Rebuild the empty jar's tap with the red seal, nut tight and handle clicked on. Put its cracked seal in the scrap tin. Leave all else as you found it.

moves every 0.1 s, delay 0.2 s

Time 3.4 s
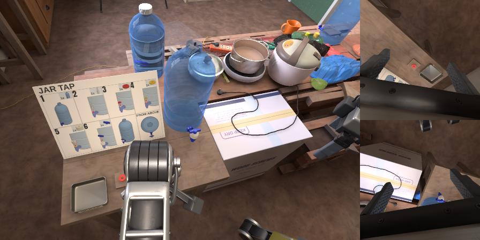C556 R601601305500600500432500427110e667562329 L495622274500600500432500427110e502578203

hold
B505500495
B519500484
B534499471
B542499464
R500501502 L500501502 B540499465
L501499500 B528499475
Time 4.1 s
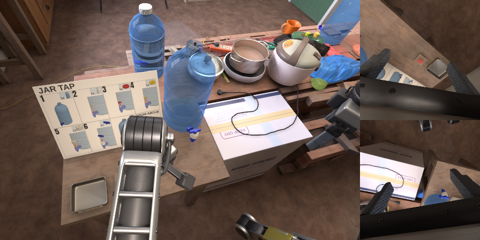C556 R598601315500600500427500432110e666562333 L490622292500600500427500432110e492578220

hold
R501499498 L501499497
hold
hold
hold
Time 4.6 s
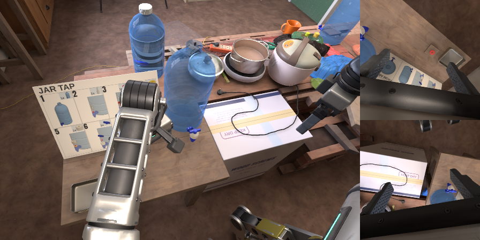C556 R598600320500600500424500435110e666562336 L489622302500600500424500435110e487578231

hold
hold
hold
hold
R497500501501502501500 L504502500500500499500
R494500503501505503500 L509504500499501497500
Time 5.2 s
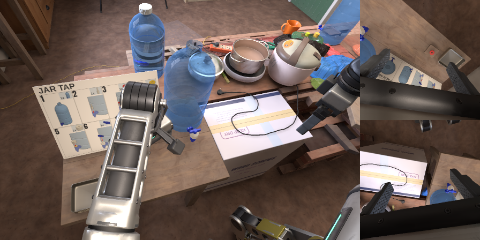C556 R597601321500600500424500435110e666562336 L488622302500600500424500435110e487578231

R488500507502509506500 L516508500499502495500
R483500511503513508500 L524512501498502492500
R477499514504518511500 L532515501498502489500
R471498518504522515460 L541517501498503487500
R466495522503526519460 L551518500498503483500
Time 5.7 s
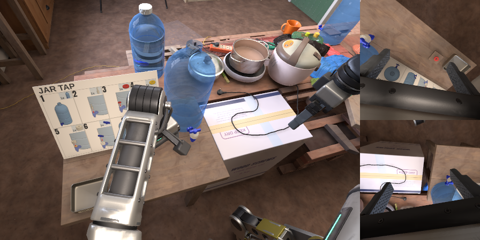C556 R591601324490599504414494449110e665561336 L497626303510599498422507437110e486581233

R463492526503529521460 L559518499497502480500
R462489527501530523460 L562514498497500478500e499517508
R462487528500529525460 L564510499498498477500e499517506
R464485528498527526482 L564504500498496476500e499520506
R466484527496526526500 L563498501497494475500
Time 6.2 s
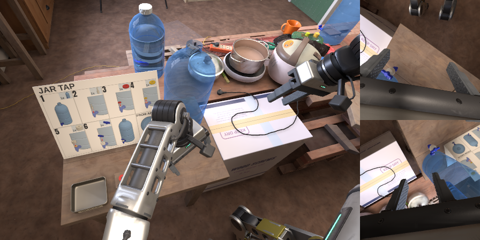C556 R571596337460589520408460497021e663560336 L527635304544590494428532439110e485590237

R468482525495524526500 L560493504496491475500
R470482524494522526500 L556489507496488475500
R473482523492520526500e493505506 L551484511495485475500e501521504
R475483522491518525500e497505506 L546481515494482475500e501520503
R477483521491516525500e493503505 L539480520493480475500e502520502
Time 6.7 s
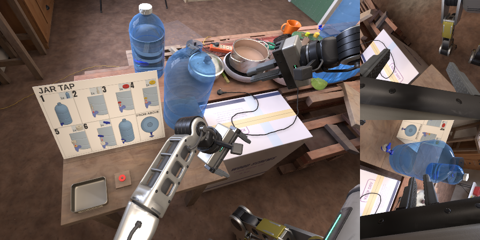C556 R553587350435567536446426540014e659560338 L561632307580560502460555427110e486602241

R478484519490515525500 L531480524492478476500
R479486518489513524500 L522482530490475478500
R481487518488511523500 L515485534488472479500
R483489517487510523500 L505490537486470480500
R484491515487509522500 L495496538485468482500
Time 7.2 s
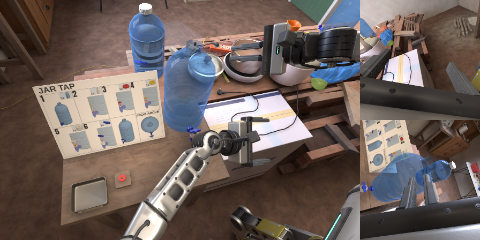C556 R540579361422543545496424565014e654562341 L578622320592523533518549415110e487611243

R484493515487508521500e490509509 L485506538483466485500
R485495515486507521500e490511509 L476515536481464487500
R487497515486506521500e490515511 L466525530479462489500e508455510
R488500514485505520500 L457534523478461493500e512456511
R488501513485505518500 L450542512477461497500
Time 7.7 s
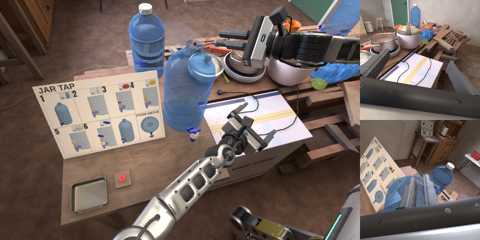C556 R531575369416523549533451581014e648569346 L571624340561516577577509437110e489597247

R489503513486504517500 L447546500476462500500
R491504512488503515500 L450542489478465503500
R493505510490503512500 L455536482480470504500
R494504507492502509500 L463529480483476505500
R495503505494501507500 L471521481487482505500
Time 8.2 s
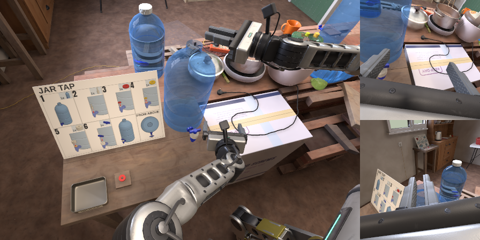C556 R525576376415511551549487586014e643579351 L545647340503550587600491502110e497581253

R497502504496501505500 L480513486491488504500
R499501503497501503500 L488508491494492503500
L494503495
R500500500
Re501497499
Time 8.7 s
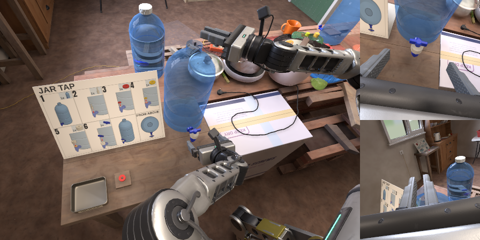C556 R523578378415507552552500585014e641583353 L534655331478564573596500529110e500577255

hold
hold
R493506506501500501500 L498506508500500500460
R485511512502500502500 L496512515500500500460
R479517517502500503500 L495518521500500500460
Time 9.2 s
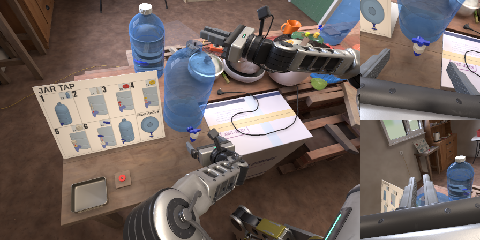C556 R522577379415507552552500585014e640583353 L533655332478564573596500529110e500578255

R477518517502500503500 L495519524500500500482
R482516513501500502500e482512502 L495515519
R490511507 L497509511
R496505502 L499504504
hold
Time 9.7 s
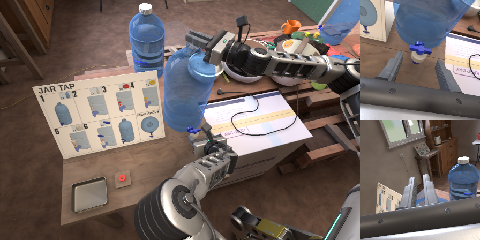C556 R512586386415502552552500585014e630590354 L530664342478565573596500529062e503585261

L500500500
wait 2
R500501500
R500504500
R500506501
R499507501
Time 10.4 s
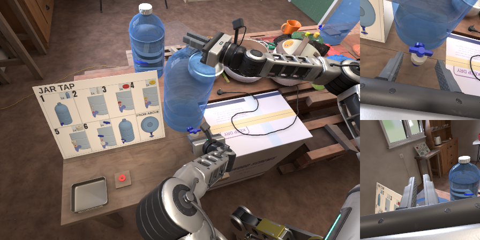C556 R511588386415502552552500585014e630591354 L530665343478564573596500529062e503586261

R498509502
R498512502
R497515503
R496517503
R496518504
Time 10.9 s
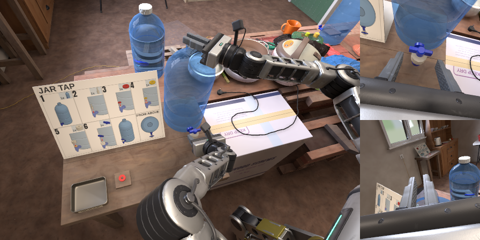C556 R511588386415501552552500585014e629597355 L530664343478564573596500529062e503586261

hold
R496519504
hold
hold
Re494529500 L497503509e500499500
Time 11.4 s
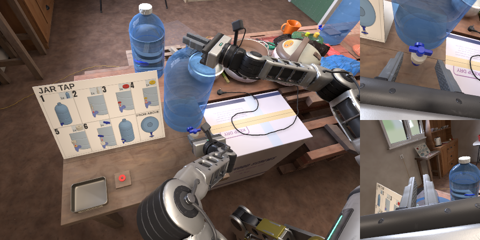C556 R511588386415501552552500585014e629599355 L530664342478564573596500529062e503586261

L495505517
R496520504 L495506518
L495504514
R495519504 L497503508
hold
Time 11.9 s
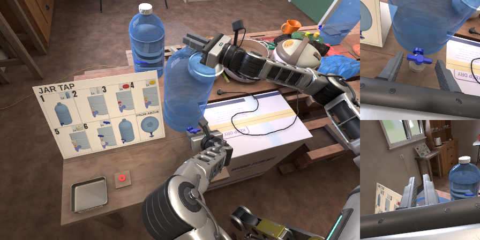C556 R511588386415501552552500585014e628604355 L529666349478564573596500529062e505588263

hold
R496519504 L499501502500500500460
L499501502500500500460
L499501502500500500460
L499502501500500500490
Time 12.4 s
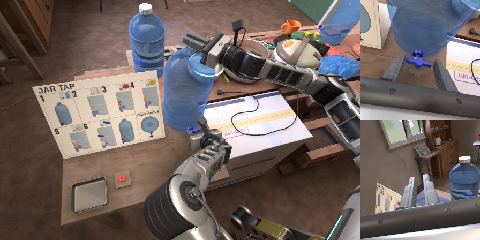C556 R511588386415501552552500585014e628604355 L528666349478564574596500529047e505588264

L499502501500500500490
L498502502500500500490
hold
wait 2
L499501501
hold
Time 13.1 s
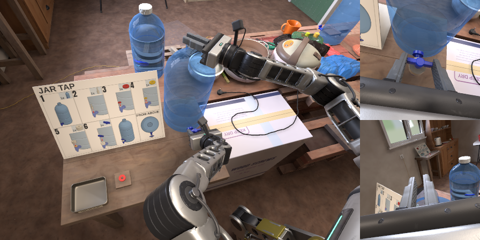C556 R511588386415501552552500585014e628604355 L528666349478564574596500529047e505588264

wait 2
L499502502
L499499502
L499494501
L499490501
L499491501499500499500
L499494502
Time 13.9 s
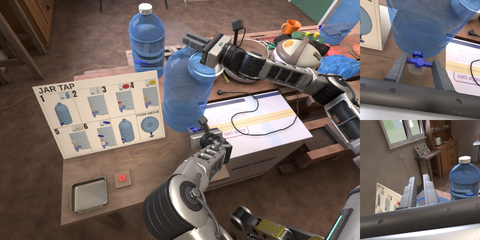C556 R511588386415501552552500585014e628604355 L528663349477563574596500529047e505586263

hold
hold
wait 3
L498503503
hold
L498503502
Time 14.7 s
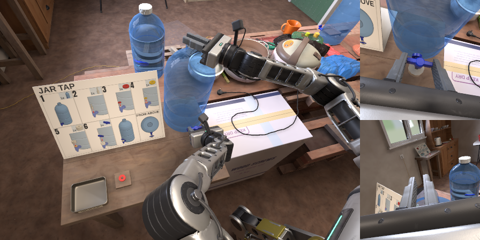C556 R511588386415501552552500585014e628604355 L528661349478564574596500529047e505585262

hold
hold
L502501491
L505502480
L506507473
L507516471
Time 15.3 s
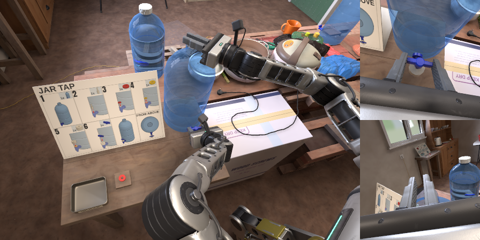C556 R511588386415501552552500585014e628604355 L529662346478564574596500529047e503584261

L506531473
L505543478
L504546484e494544502
L503543489
L501533494e494542494
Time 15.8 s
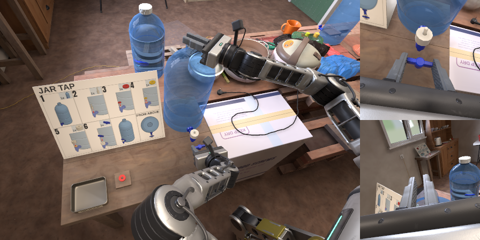C556 R511588386415501552552500585014e628604355 L534676332478564574596500529047e499598260

L500523498e496532494
L498515501e500516498
L499510502
L499506501
L499505500499500500515
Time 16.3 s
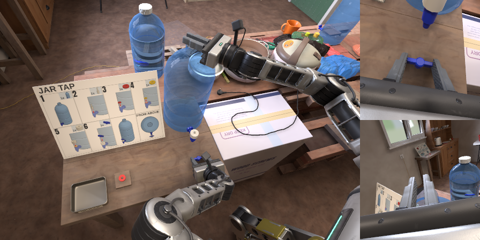C556 R511588386415501552552500585014e628604355 L534689329478564574596500529047e498611258

hold
hold
hold
L497504501
hold
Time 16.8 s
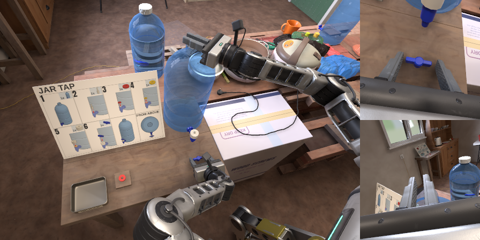C556 R511588386415501552552500585014e627604355 L535690329478564574596500529062e498612258

hold
L498496501
L498487502499501500500
L498476507500505500500
L496471511500510500500
L494472514499513500500
L493476515499514499486
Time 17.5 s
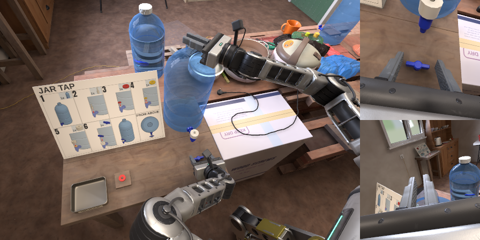C556 R511588386415501552552500585014e628604355 L534682331482564575597501524062e495603256

L491482518500512499500
L490489519500508500500
L492496516500504500500
L494500512
L496501507
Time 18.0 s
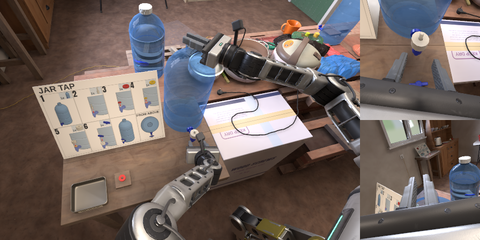C556 R511588386415501552552500585014e628604355 L530671339497564577600501503048e494593253

hold
hold
hold
hold
L499504507
L499505512
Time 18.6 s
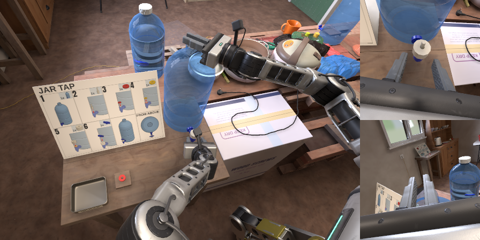C556 R511588386415501552552500585014e628604355 L529671341498564577600500503048e494593254

L500505516
L499505519499500500500
L499505516
L499503510
L499503505
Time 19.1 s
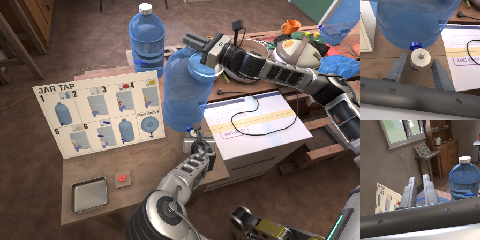C556 R511588386415501552552500585014e628604355 L529672349497564577600500503048e498594259

hold
hold
L499502501500500500460
L499502501500500500460
L499502501500500499460
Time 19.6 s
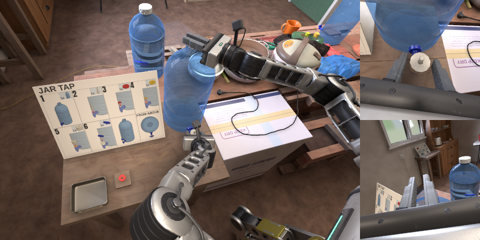C556 R511588386415501552552500585014e628604355 L529673350497564577600501503043e499594259

L499501501500500499490
L499501501500500499490
L499501501500500499490
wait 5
L499502501500494499500
L498502501500488499500
L498502501500480499500
L498501501500475499500
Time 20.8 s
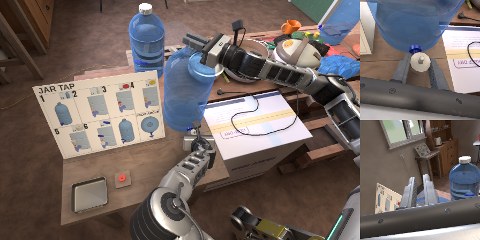C556 R511588386415501552552500585014e627604355 L528673350493564576600501509034e500595261

L498501501500479499500
L499501501500485499510e514500511
L499501501500492499504
L499502501500499499500
L498507500500508500500
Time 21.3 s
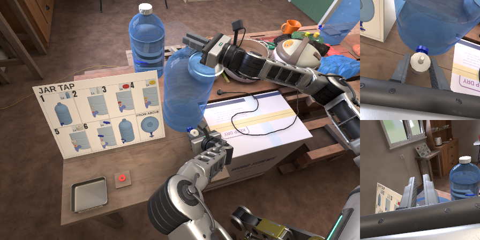C556 R511588386414501552552500586014e627604355 L528672349467564569590500543044e507596267

L497511500499515500500
L495508506499511500500
L494504514500504500500
L493503518
L494502518
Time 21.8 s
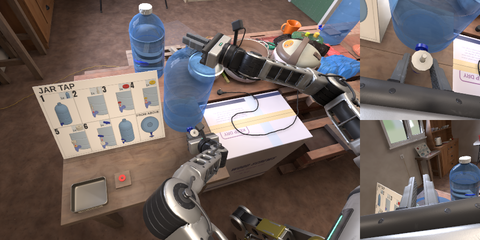C556 R511588386415501552552500585014e627604355 L527675350477564573596500529039e504597265

L498502513
L504502506
L507501495
L506501487
L507501483
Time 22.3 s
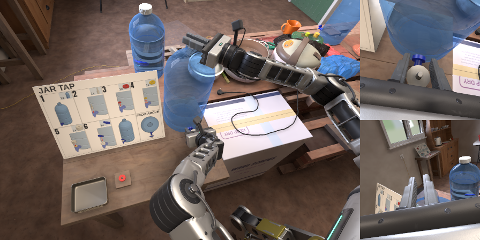C556 R511588386414501552552500586014e627604355 L526675356477564573595501530039e506598267

L506501483
L501501489
L496502497
L492502508
L493502516
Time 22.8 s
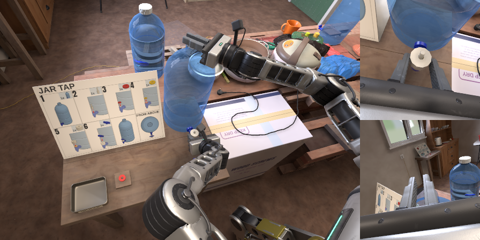C556 R511588386414501552552500586014e627604355 L528675348477564573596500530038e503597264

L492501520
L493502519
L498502513
L503501506
L506501496
